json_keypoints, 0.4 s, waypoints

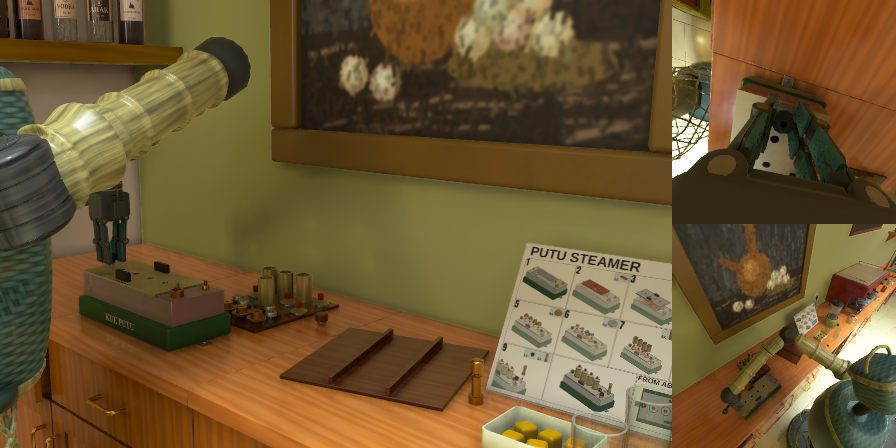R 543 388 136, -1 0 -100, 100 2 -1, 23. Base. Camera -324 -1175 536, 71 68 -19, 69 -72 1
{"arm": {"points": [543.9, 387.4, 255.5, 521.1, 387.2, 135.7, 564.6, 388.2, 135.3]}, "base": [0.0, 0.0, 0.000]}

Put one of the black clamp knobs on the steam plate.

{"arm": {"points": [543.0, 387.8, 248.2, 524.4, 387.3, 128.3, 561.5, 388.0, 128.2]}, "base": [-0.1, 0.0, 0.000]}
